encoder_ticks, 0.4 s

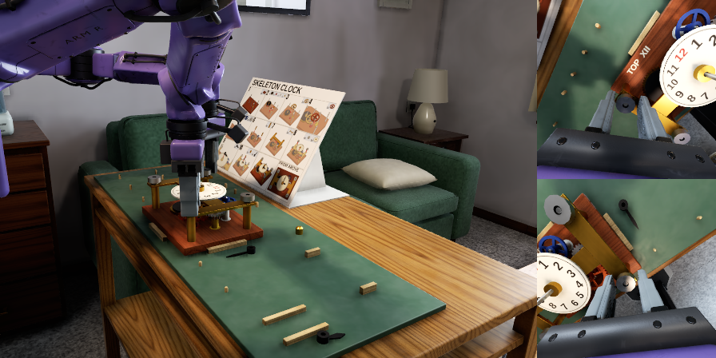R joints 121 35 53 122 83 74 82, 402 -114 893, 1 0 -100, -46 -89 0, 36. L joints 84 29 92 92 -60 -109 -148, 517 77 894, 0 0 -100, -91 -42 0, 36. Torso joints 714. Base. Camera 109 -820 1179, 52 80 -30, 84 -54 3
3430,2451,2645,3433,2992,2885,2977,36,3003,2376,3098,3090,1360,810,369,36,714,0,0,2048

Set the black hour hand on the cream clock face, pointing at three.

3490,2520,2624,3451,3012,2927,2768,36,3069,2374,3022,3088,1387,872,805,36,713,0,0,2048
